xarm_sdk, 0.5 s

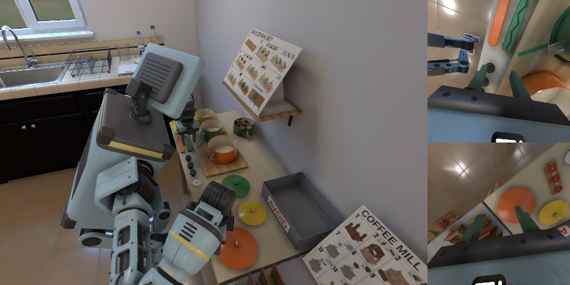R 299 -428 927, -1 0 -100, 41 91 0, 70. L 339 180 865, -1 1 -100, 99 11 -1, 50. Base. Camera 179 -770 1602, 24 75 -62, 95 -31 -1
right.set_servo_cartesian([299.3, -427.9, 926.9, -179.8, -0.2, 155.8])
right.set_gripper_position(541)
left.set_servo_cartesian([339.1, 179.8, 865.4, -179.5, -0.9, 96.5])
left.set_gripper_position(385)
base.move(0.0, 0.0, 0.0)

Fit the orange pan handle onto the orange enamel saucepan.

right.set_servo_cartesian([299.1, -427.0, 927.4, -179.7, -0.2, 155.8])
left.set_servo_cartesian([338.5, 180.4, 865.1, -179.5, -0.8, 96.5])
base.move(-46.4, 74.0, 0.1)
